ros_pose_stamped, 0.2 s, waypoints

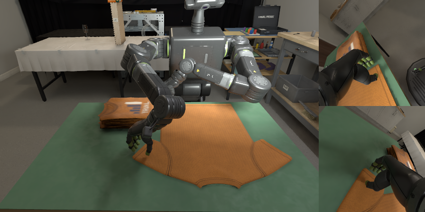R 617 -254 30, 0 0 -100, -42 -91 -1, 40, tips 15 20 124, 21 74 125, 4 75 125, -12 75 122, -27 77 109. L 266 -169 30, 0 1 -100, 0 100 1, 33, tips 15 -24 124, 21 -72 125, 4 -72 125, -12 -72 122, -28 -75 109. Base. Camera 1120 -164 510, -86 -3 -51, -3 100 -2
right_pose: {position: {x: 0.6170, y: -0.2538, z: 0.0301}, orientation: {x: -0.977, y: 0.214, z: 0.000, w: 0.003}}
right_gripper: {position: 0.0399}
right_thumb: {thumb_x: 0.0151, thumb_y: 0.0196, thumb_z: 0.1244}
right_index: {index_x: 0.0207, index_y: 0.0742, index_z: 0.1252}
right_middle: {middle_x: 0.0043, middle_y: 0.0748, middle_z: 0.1251}
right_ring: {ring_x: -0.0121, ring_y: 0.0754, ring_z: 0.1217}
right_little: {little_x: -0.0274, little_y: 0.0768, little_z: 0.1092}
left_pose: {position: {x: 0.2662, y: -0.1688, z: 0.0303}, orientation: {x: 0.001, y: -1.000, z: -0.003, w: 0.001}}
left_gripper: {position: 0.0331}
left_thumb: {thumb_x: 0.0153, thumb_y: -0.0236, thumb_z: 0.1240}
left_index: {index_x: 0.0207, index_y: -0.0717, index_z: 0.1250}
left_middle: {middle_x: 0.0044, middle_y: -0.0718, middle_z: 0.1252}
left_ring: {ring_x: -0.0121, ring_y: -0.0720, ring_z: 0.1215}
left_little: {little_x: -0.0278, little_y: -0.0746, little_z: 0.1091}
base: {forward: 0.0000, left: 0.0000, turn_left: 0.000}

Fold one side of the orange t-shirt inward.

right_pose: {position: {x: 0.6154, y: -0.2530, z: 0.0226}, orientation: {x: -0.977, y: 0.214, z: -0.001, w: 0.003}}
right_gripper: {position: 0.0398}
right_thumb: {thumb_x: 0.0153, thumb_y: 0.0197, thumb_z: 0.1244}
right_index: {index_x: 0.0208, index_y: 0.0742, index_z: 0.1252}
right_middle: {middle_x: 0.0043, middle_y: 0.0742, middle_z: 0.1252}
right_ring: {ring_x: -0.0121, ring_y: 0.0752, ring_z: 0.1217}
right_little: {little_x: -0.0273, little_y: 0.0767, little_z: 0.1092}
left_pose: {position: {x: 0.2672, y: -0.1685, z: 0.0223}, orientation: {x: 0.001, y: -1.000, z: -0.003, w: 0.001}}
left_gripper: {position: 0.0272}
left_thumb: {thumb_x: 0.0153, thumb_y: -0.0296, thumb_z: 0.1230}
left_index: {index_x: 0.0207, index_y: -0.0677, index_z: 0.1250}
left_middle: {middle_x: 0.0044, middle_y: -0.0688, middle_z: 0.1252}
left_ring: {ring_x: -0.0121, ring_y: -0.0718, ring_z: 0.1215}
left_little: {little_x: -0.0278, little_y: -0.0736, little_z: 0.1091}
